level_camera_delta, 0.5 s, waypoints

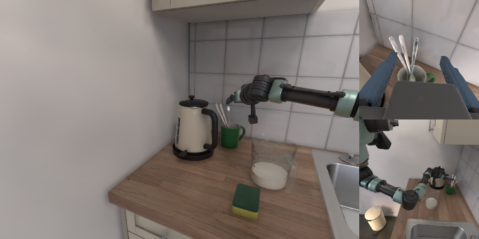R 232 191 768, 3 38 92, 100 1 -4, 70. Camera 1318, 0 32 95, 100 1 0

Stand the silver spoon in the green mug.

R505485482501499499500
